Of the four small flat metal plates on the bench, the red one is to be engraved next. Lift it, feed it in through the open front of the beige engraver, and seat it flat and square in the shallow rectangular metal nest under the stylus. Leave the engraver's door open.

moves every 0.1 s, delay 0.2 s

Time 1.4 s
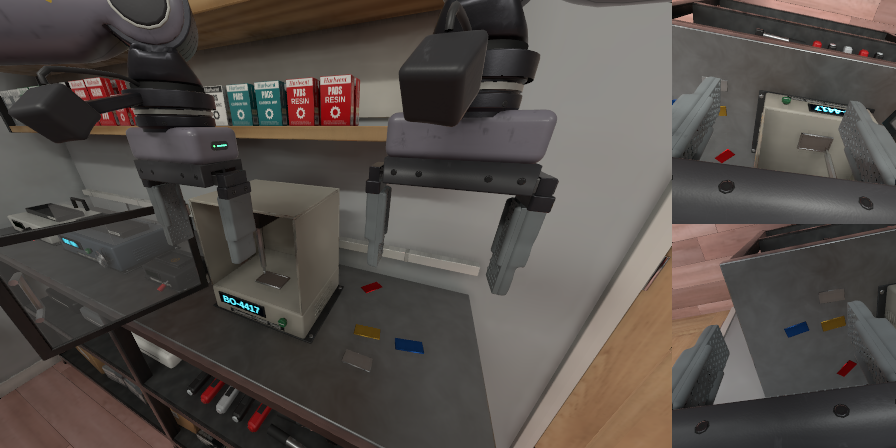C523 R522530293500600500407500538094e576489248 L462533309500600501407500538094e398490278

hold
R506500496 L496508500500495499500
R516500491 L489520500499488498500
R525500486 L480533499499479497500
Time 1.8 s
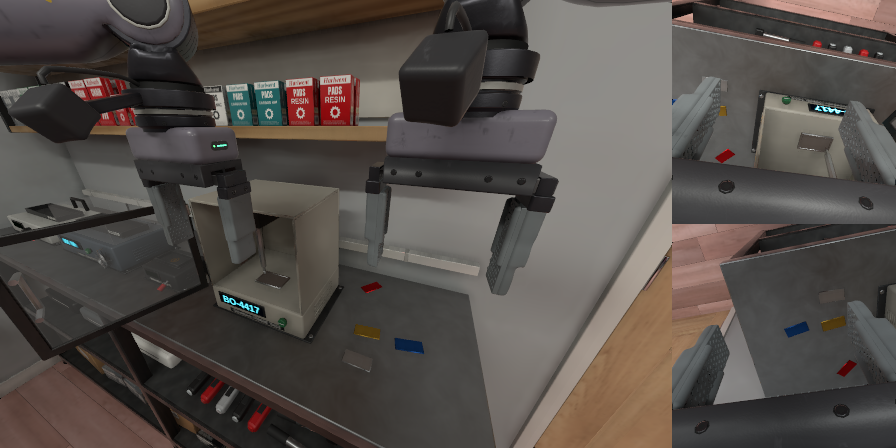C523 R523530293500600499407500538094e577489247 L461534309501600500406500535094e397491277

R531500483 L473545499498472495500
R534500481e532501478 L469551499497468494500
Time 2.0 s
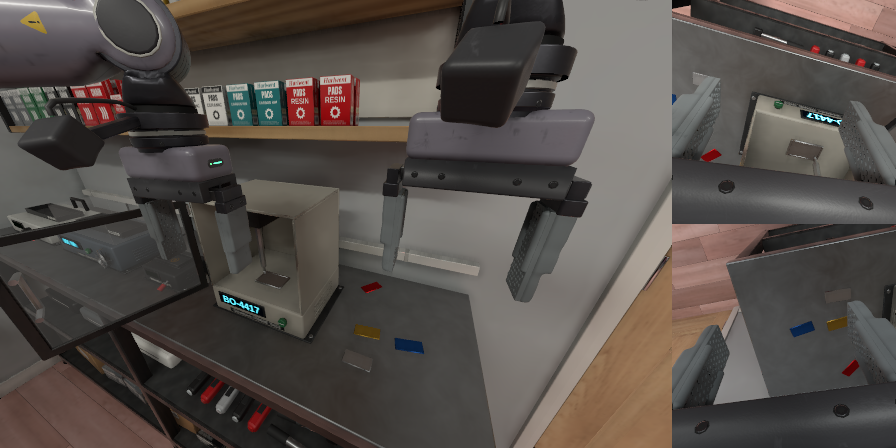C523 R527531291500600500407500538094e580489246 L458539309502600500403502525094e395493277

R535500480e531502476 L468553499497467495500
R529500483e524503481 L477544499497472496500
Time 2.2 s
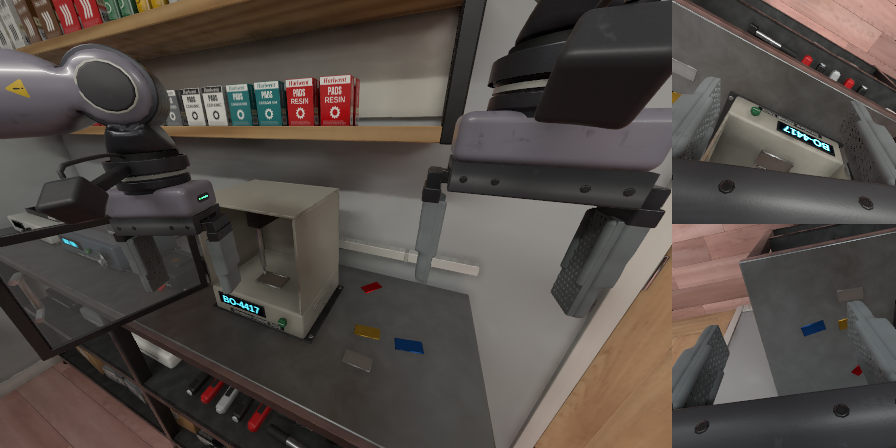C523 R534531287500600500407500538094e587490243 L452550309507600499400507503094e387500276

R519500490 L489528499497481498500
R513500494 L493519499497486499500
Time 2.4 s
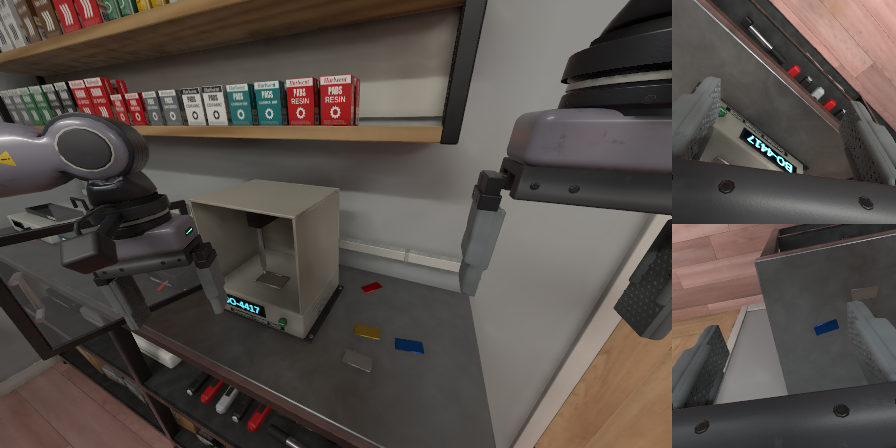C523 R542530282500600500407500538094e594490237 L446562309512599499403511478094e378515276

R511500494 L494516499498488499500e494517495
R511500494 L495517499498488498500e495498485
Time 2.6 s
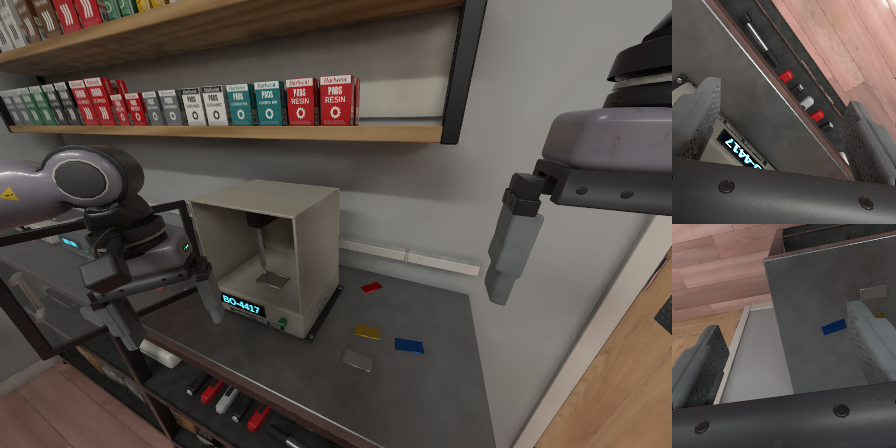C523 R545531280500600500407500538094e598491234 L444567308513599498407512466094e375525276

R512499493 L495517499498487498500e496488481
R516500491 L500521498497482497500e499488485
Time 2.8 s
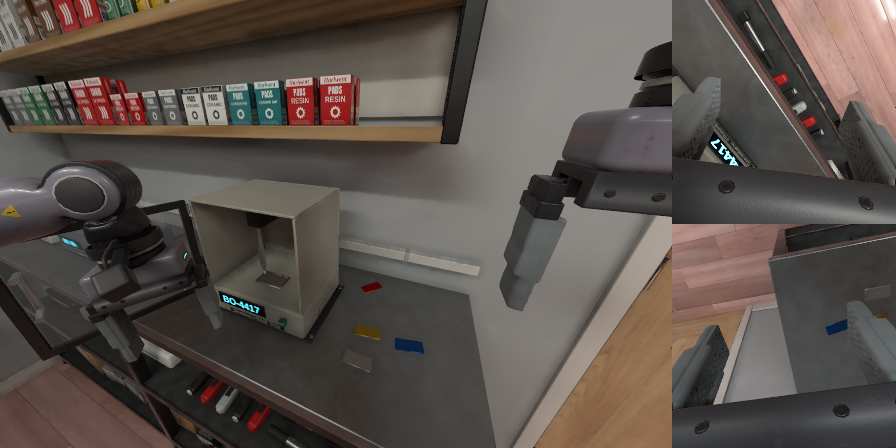C523 R548531279500600500407500538094e600491233 L443570308515599498410513457094e373530276

R525500486 L509529498494471495500e500491492
R529500484 L521533496491463493500
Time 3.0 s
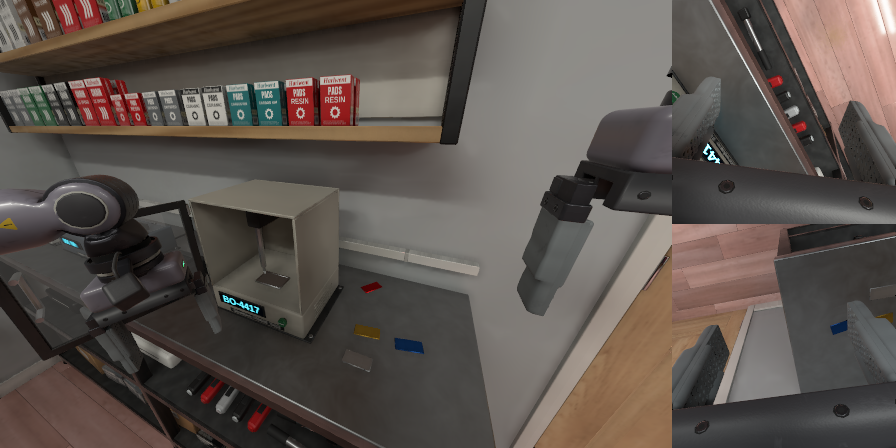C523 R552531277500600500407500538094e603493230 L443576308518598498419514444094e372527270

R523500487 L533530495489461493500
R513500493 L539525496489463494500
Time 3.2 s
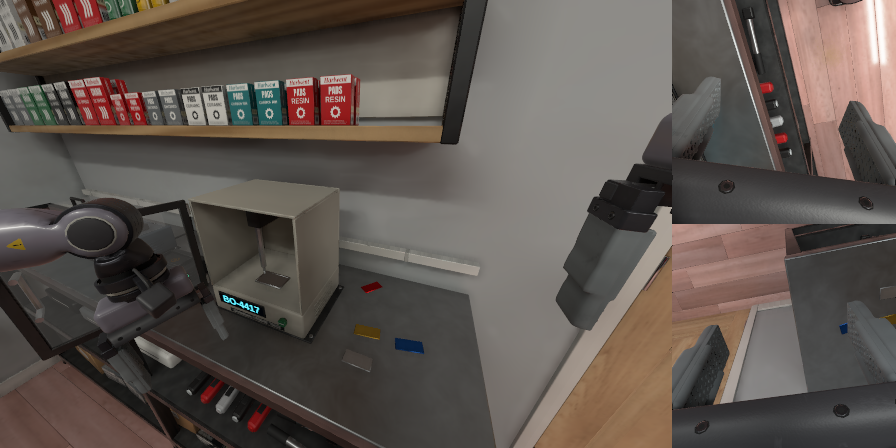C523 R557530274500600500407500538094e606494227 L446582307522597497433513427094e372526270

R505500498 L541519499490466494500
L542515501491467495500e520572537
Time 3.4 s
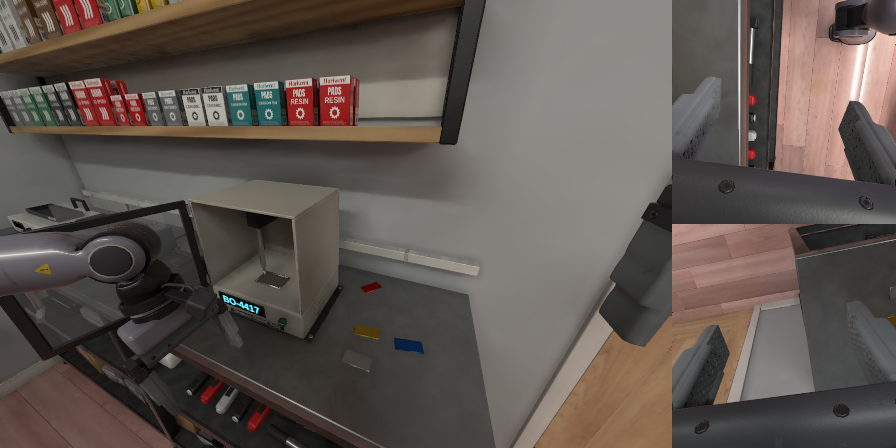C523 R561530272500600500407500538094e609496223 L454588306528596496457509410094e373530274

L546512506493465497500e534563541
L552509511496463499500e551556547
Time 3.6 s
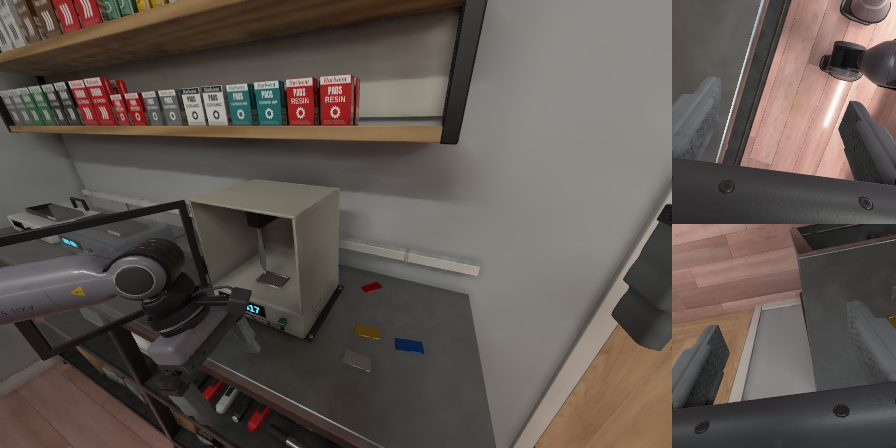C523 R562530271500600500407500538094e611496222 L463592306534594497482503402094e375544283

L556503517500462500500
L557497523505462500500
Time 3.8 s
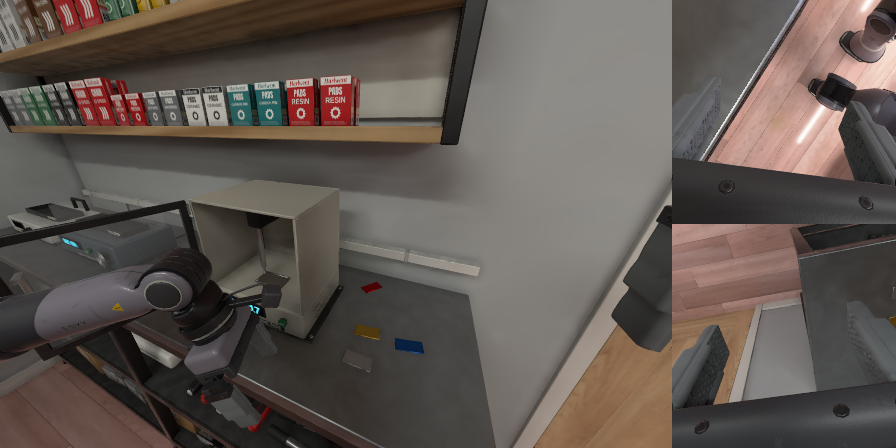C523 R562530271500600500407500538094e610496222 L477595308536593504516498401094e389565297

L556493527508463499500e576509540
L555491531509463499500e570483537
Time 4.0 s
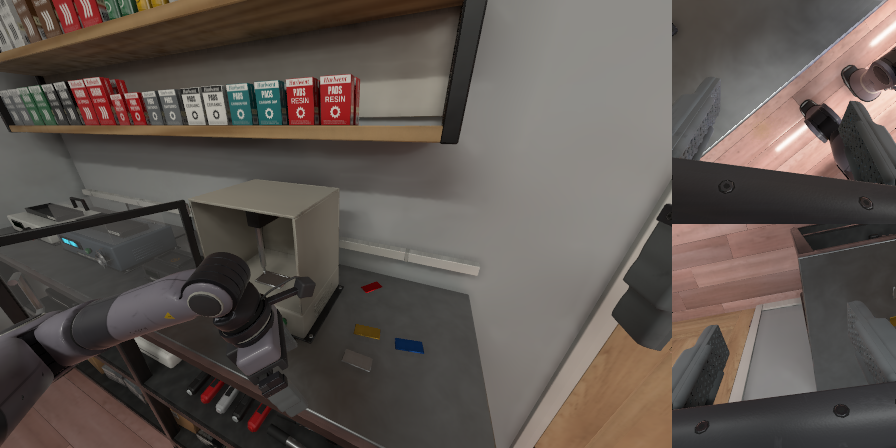C523 R562530271500600500407500538094e610496222 L487594312534593513537500407094e397570303

L549490538510463498500e561468530
L543488545512463497500e556461522
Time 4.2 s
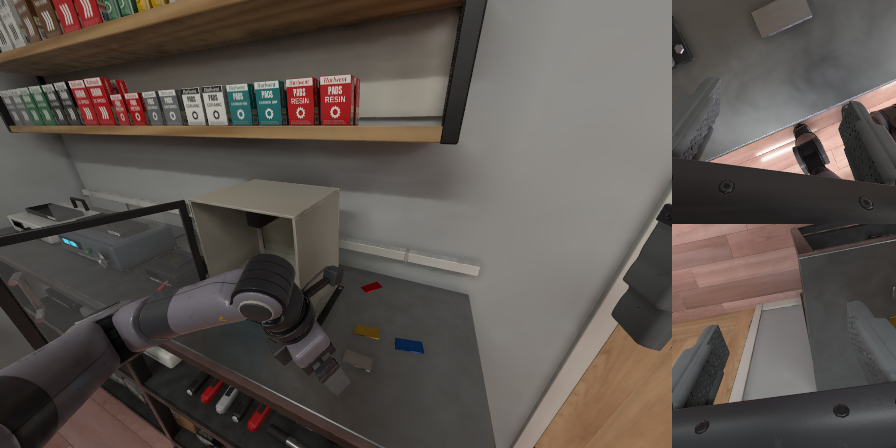C523 R562530271500600500407500538094e610496222 L499593318528592528561505421094e414573312

L534488552513465497500e548460514
L526488557513467497500e541461508
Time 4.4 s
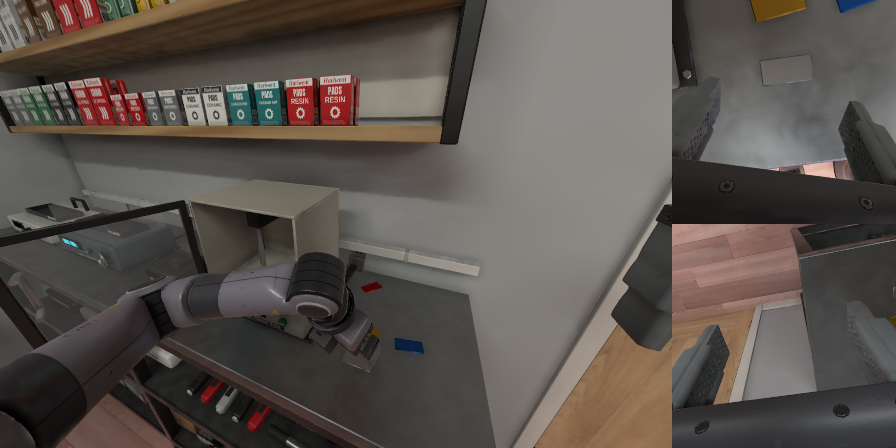C523 R562531271500600500407500538094e610496222 L510590327520588542581510442094e428566319

L518487562513470497500e536469503
L512487564514472498500e534474499
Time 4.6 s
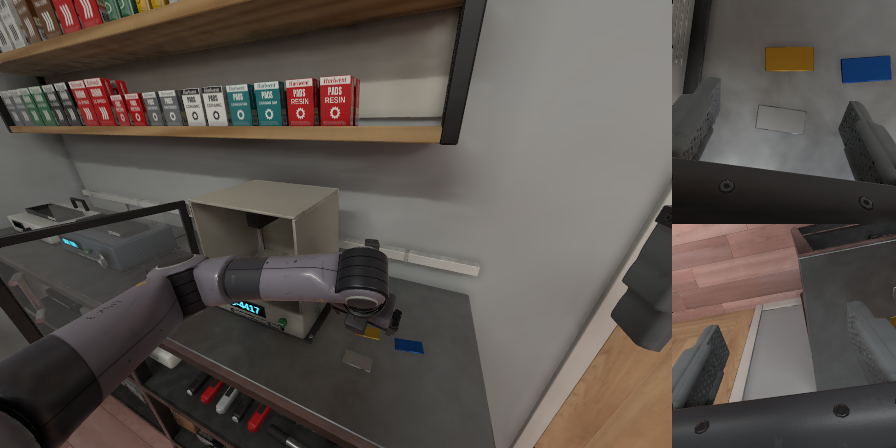C523 R562531271500600500407501538094e610496223 L517588338508583555593513466094e440558322

Re500498499 L509487564515474498500e536481495
L507487562515476498500
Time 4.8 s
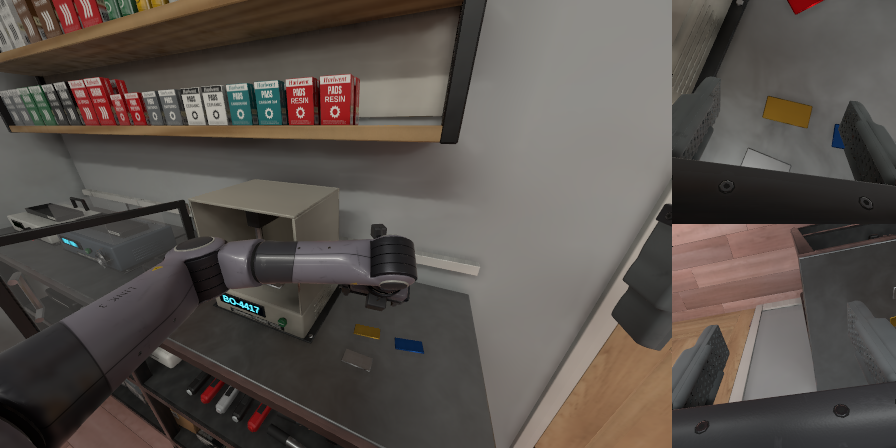C523 R562530271500600499407500538094e610496223 L521584352496577564598514489094e448549323

L505490554515480497500
Re500501500 L504493548514484497500e535494488
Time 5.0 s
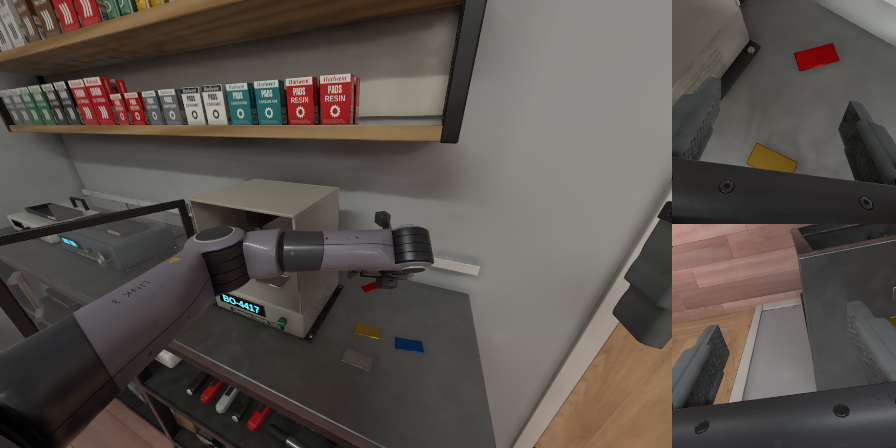C523 R562530271500600500407500538094e610496222 L523581365484569570599512510094e457545322

L504492543513486497500e537493484
Re500500500 L503492535511489497500e536501483
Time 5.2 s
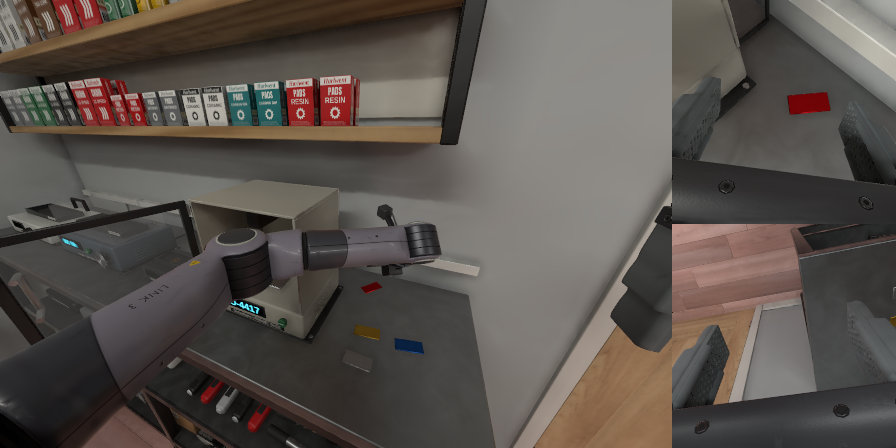C523 R562531271500600499407501538094e610496222 L525579377475561575596509525094e465545319

L503496526509493498500
L500500516505496499500
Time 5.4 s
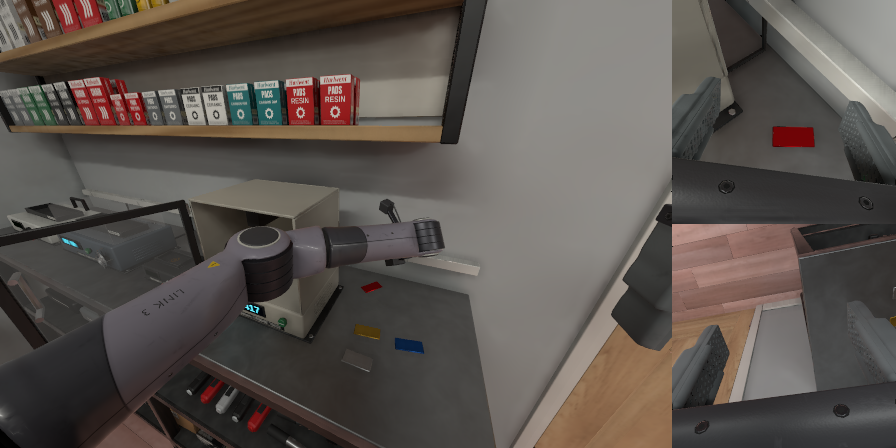C523 R562530271500600499407500538094e610496222 L526576385468554578593504536094e474542316

hold
hold
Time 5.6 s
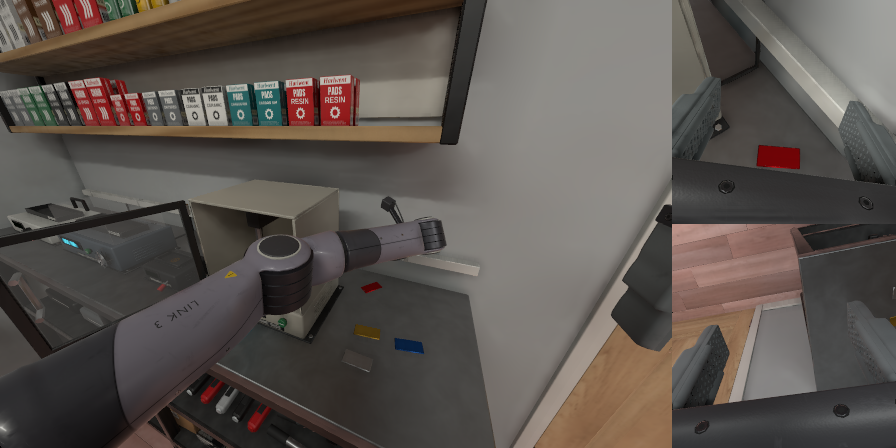C523 R562531271500600500407500538094e610496222 L527575390465550579592501540094e481544312

hold
hold
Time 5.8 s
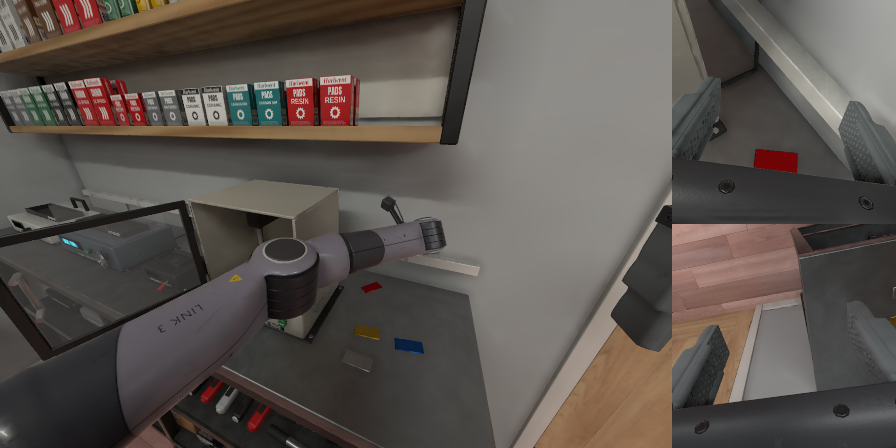C523 R562531271500600500407500538094e610496222 L526576391464549579591500541094e483544311

hold
hold
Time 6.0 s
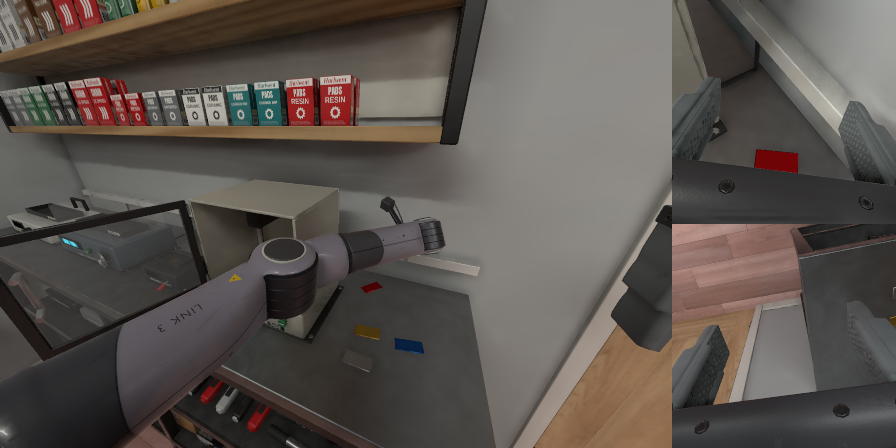C523 R562531271500600500407500538094e610496222 L526576391464550579591500541094e483544311

L500502500
hold
hold
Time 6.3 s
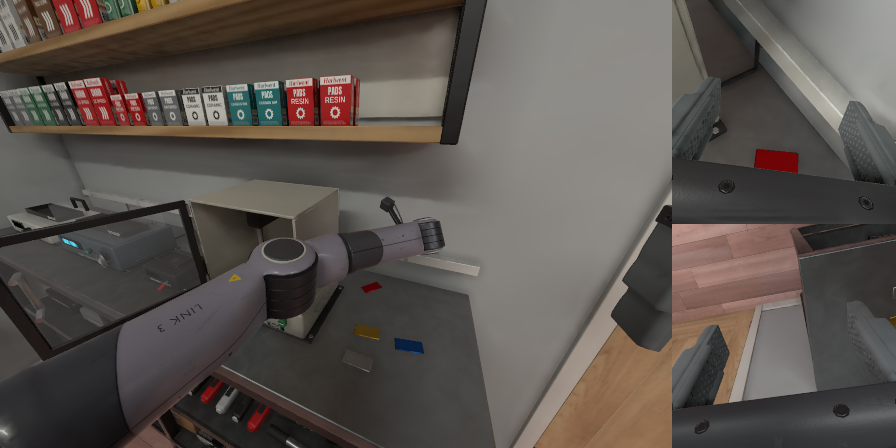C523 R562531271500600500407500538094e610496222 L526576391465550579591500541094e483544311

hold
R500501500 L500501500
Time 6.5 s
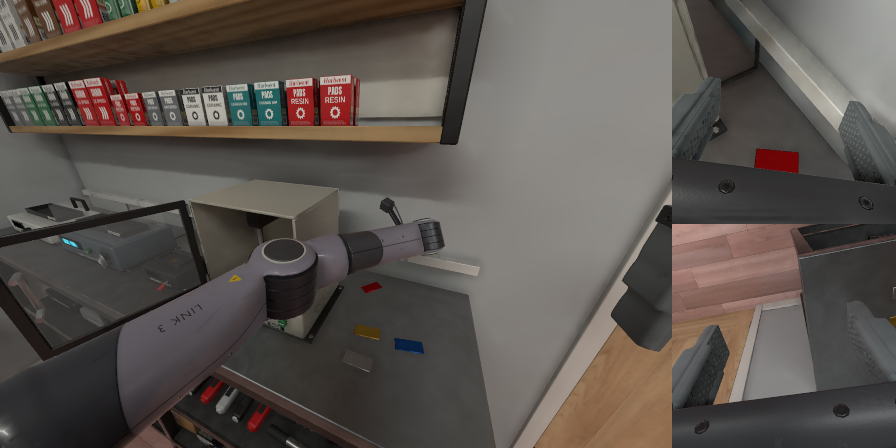C523 R562531271500600500407500538094e610496222 L526576391465550579591500541094e483545311

R500506500e500506500 L500505500e499505501
R500513500e500513500 L500513500e499513501
R500519500e500519500 L500519501e500519500
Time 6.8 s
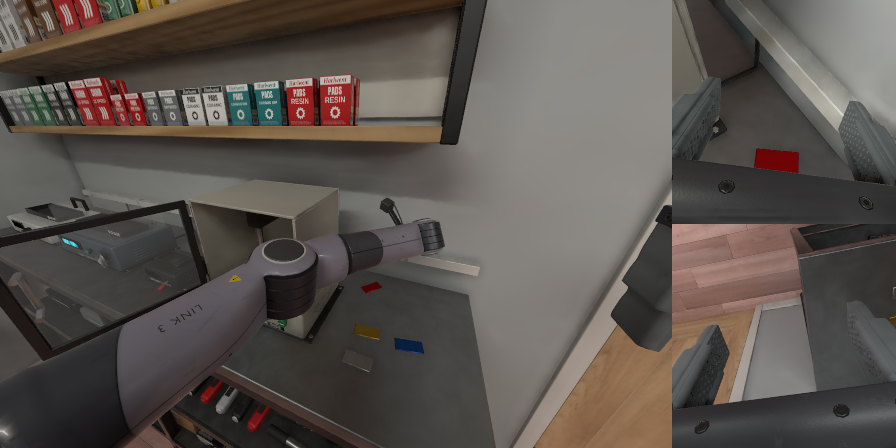C523 R562531271500600500407500538094e610496222 L526577391465550579591500541094e483545311

R500524500e501522500 L500524500e500522500
R500525500e501523500 L500525500e500523500
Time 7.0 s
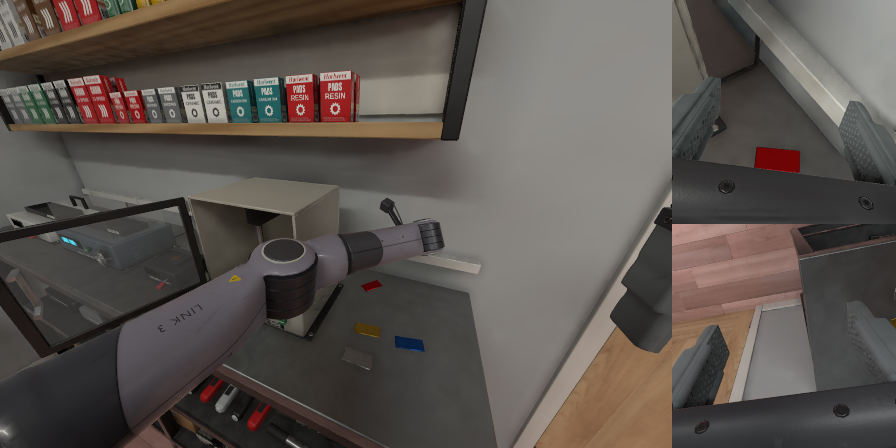C523 R562531271500600500407500538094e610496222 L526577391465550579591500541094e483545311

R500523500e501522500 L500523500e500522500
R500521500e500520500 L500521500e500521500
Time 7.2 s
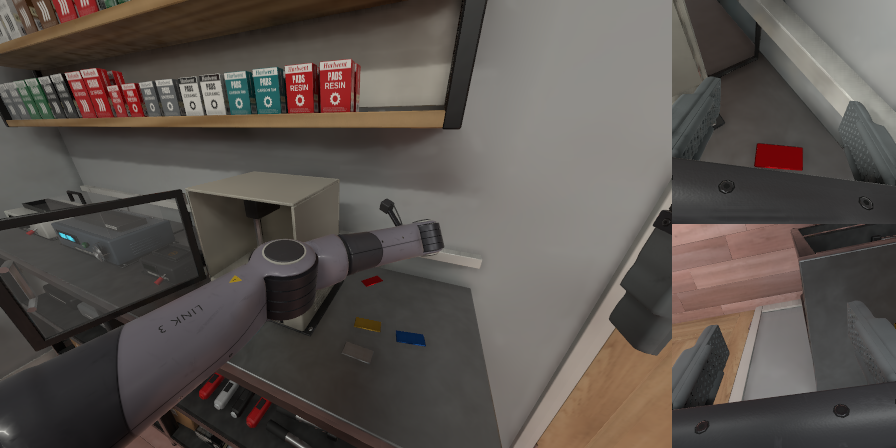C523 R562532271500600499407500538094e611496222 L526577391465550579591500541094e483545311

R500520500e500520500 L500520500e500520500
R500518500e500519500 L500519500e499519500
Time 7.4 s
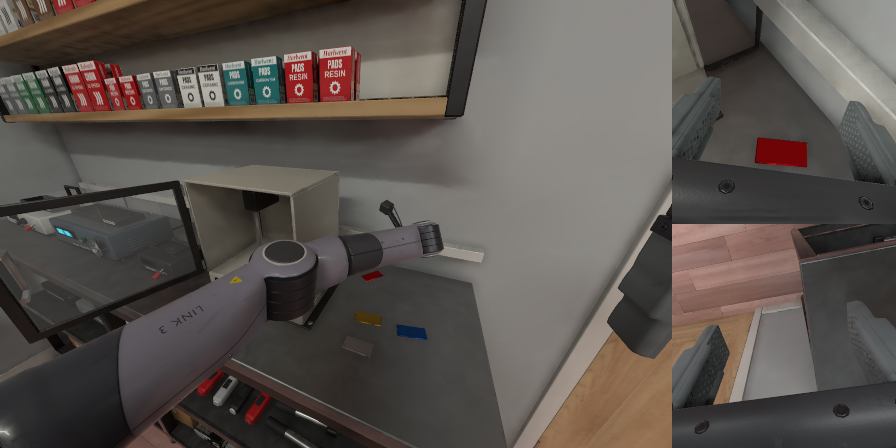C523 R562532271500600499407500538094e611497222 L526578391465550579591500541094e483545311

R500518500e500519500 L500518500e499519500
R500519500e500519500 L500519500e499519500
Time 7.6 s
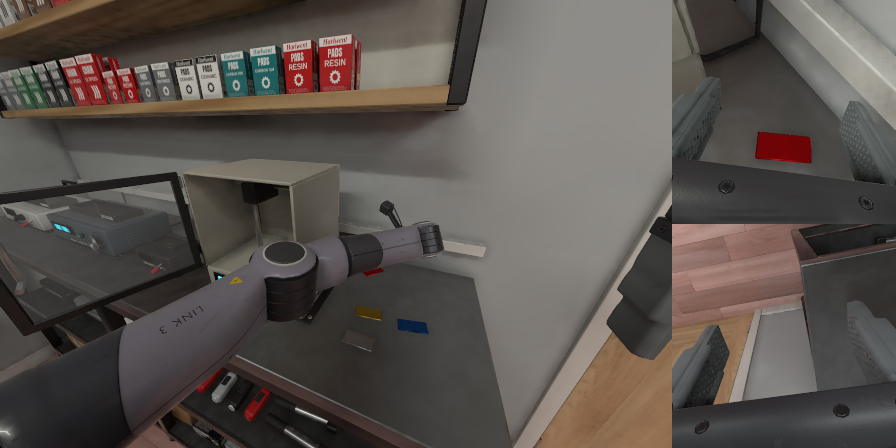C523 R562532271500600499407500538094e611497222 L526578391465550579591500541094e483545311

R500520500e500519500 L500520500e500519500
R500519500e500519500 L500519500e500519500
